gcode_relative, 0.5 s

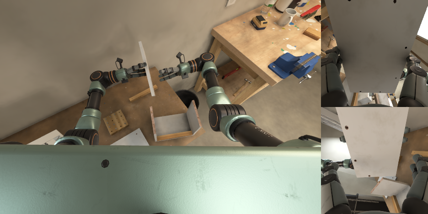R 533 6 291, -25 96 -13, 48 1 -88, 126, tips 0 -90 136, 12 89 137, -12 89 137. L 563 75 307, 22 -97 11, -49 -1 87, 126, tips 0 81 142, 12 -81 143, -12 -81 143. Base. Camera 116 1 820, 42 0 -91, 1 -100 0

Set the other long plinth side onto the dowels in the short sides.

T1 G91 G1 X-10.7 Y42.2 Z-7.0 A0.9 B-0.4 C-1.5 S126.1
T2 G91 G1 X0.1 Y-0.3 Z0.4 A-0.5 B0.5 C0.0 S126.1
